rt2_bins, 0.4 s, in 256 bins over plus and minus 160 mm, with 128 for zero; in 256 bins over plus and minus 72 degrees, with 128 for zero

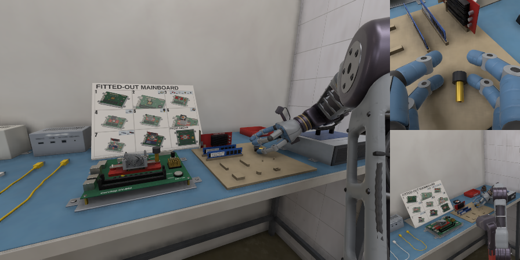R 748 -237 38, 41 75 -51, 88 -48 0, 31, tips 19 -24 147, 18 23 146, -18 25 146, -18 -25 146. Base. Head -19 12. Camera 305 160 214, 92 -32 -22, -32 -95 0

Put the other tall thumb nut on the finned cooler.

0 134 132 136 81 153 121 186 128 127 128 128 130 128 128 128 128 128 128 128 128 128 128 128 128
